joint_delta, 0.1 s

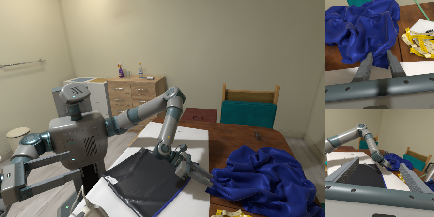R joints 75 19 -20 82 -61 84 -34, 621 -38 1076, -17 98 -9, 98 18 4, 119. L joints -45 137 34 113 56 -81 -60, 682 491 818, 52 66 -55, 78 -62 0, 42. Torso joints 396. Camera 1193 14 1446, -83 41 -36, 46 89 -4

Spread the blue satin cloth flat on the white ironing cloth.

R522499485497493493542497 L451514496473484497543500
